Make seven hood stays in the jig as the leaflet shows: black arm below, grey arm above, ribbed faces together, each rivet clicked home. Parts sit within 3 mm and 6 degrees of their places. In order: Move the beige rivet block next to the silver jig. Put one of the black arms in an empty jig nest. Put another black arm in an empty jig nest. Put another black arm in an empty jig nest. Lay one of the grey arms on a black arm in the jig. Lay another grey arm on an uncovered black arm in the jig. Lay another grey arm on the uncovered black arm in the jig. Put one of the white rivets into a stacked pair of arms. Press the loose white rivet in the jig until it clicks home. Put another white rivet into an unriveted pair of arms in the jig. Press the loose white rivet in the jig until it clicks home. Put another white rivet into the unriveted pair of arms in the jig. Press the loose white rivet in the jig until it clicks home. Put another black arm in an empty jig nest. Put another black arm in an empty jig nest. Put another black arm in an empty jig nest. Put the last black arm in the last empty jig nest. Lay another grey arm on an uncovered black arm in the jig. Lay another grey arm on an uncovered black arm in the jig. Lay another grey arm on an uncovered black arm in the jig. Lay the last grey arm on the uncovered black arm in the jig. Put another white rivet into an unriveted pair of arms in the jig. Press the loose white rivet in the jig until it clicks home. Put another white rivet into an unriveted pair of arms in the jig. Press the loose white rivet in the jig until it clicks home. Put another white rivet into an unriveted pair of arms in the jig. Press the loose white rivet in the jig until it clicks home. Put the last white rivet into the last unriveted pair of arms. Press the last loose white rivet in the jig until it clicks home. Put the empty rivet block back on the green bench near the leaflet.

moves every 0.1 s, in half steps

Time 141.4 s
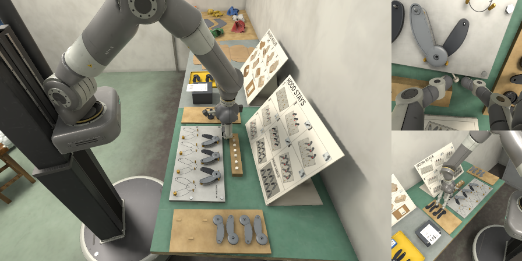C543 R528666420500600505490495599015t500480676i530623659m500518678r470622659e472521386

Rt500503500m500497500
Rt500504500m500496500
hold
Rt500504500m500496500r500501499
Rt500504500m500496500
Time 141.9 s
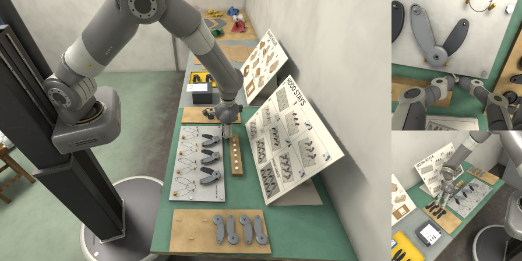C543 R528666420500600505490495599007t500484675i530625657m500514678r470624657e472521386

Rt500504500
Rt500501500m500499500
Ri500496503m500498499r500497503
Ri500494505r500494505
Rt500502499i500494505m500496499
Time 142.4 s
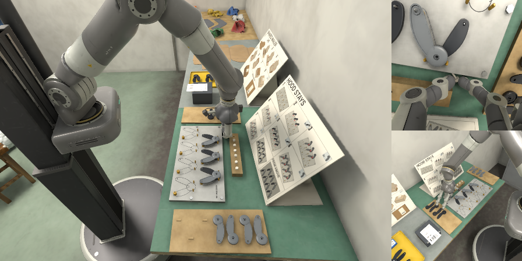C543 R528666420500600505490495599005t500485676i530621660m500513678r470621661e472521386

Ri500495504m500497499
Rr500497502
hold
R500498500
Ri500499501r500499501
hold
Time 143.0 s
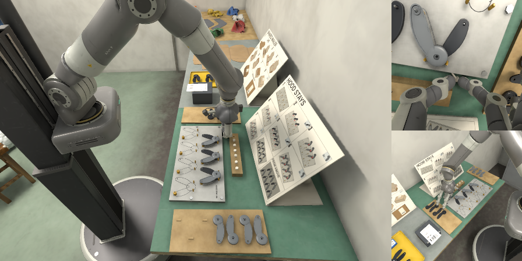C543 R528665420500600505490495599004t500485676i530617663m500512678r470616663e472521386

Ri500499501r500499501
hold
hold
R502494504
R503486510500498500500
R504482514501490498500
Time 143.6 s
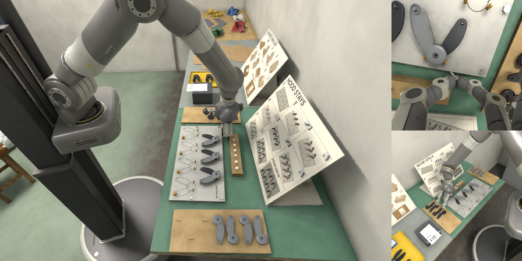C543 R528664421500600505489495599001t500486675i530616664m500510677r470616664e472520386

R506482515502482497500
R506486515504476498500t500502501i500509493m500499501r500509492
R503494510503482500500t500503501m500497501
R502500501t500504501
Rt500501499m500498499r500503498
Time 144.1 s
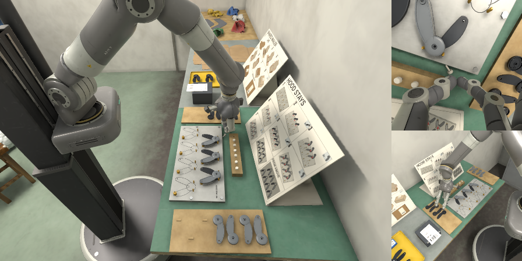C543 R529661424500600507474493596000t500488676i530624658m500509678r470624657e471520385

Rt500503499i500498501m500496499r500498502
Ri500497502r500496504
R497498495499508502500t500501499i500498501m500498499r500497503
R493494489499520502500t500496500i500502499m500504500r500501500
R491498485497526500500t500491500i500503498m500509500r500502498
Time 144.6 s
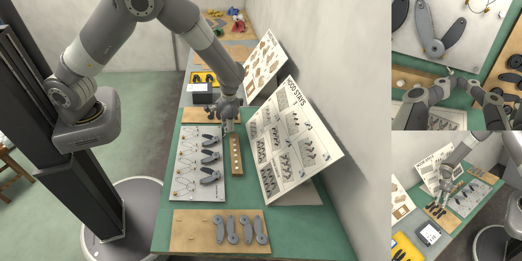C543 R529661423500600507482493598000t500488676i530622659m500509678r470622659e470519385

R491504483496526502500t500491500i500503498m500510500r500502498
R493506489498518503500m500507500r500503497
Rr500504496
R498508499
R500516500r500504496
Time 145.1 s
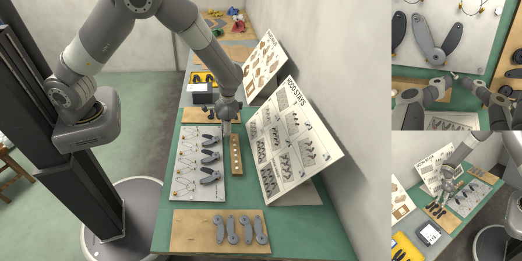C543 R527662421499600505495495600017t500479676i530624657m500519678r470622660e470518387

R500520500
R500516500
R500510500
hold
hold
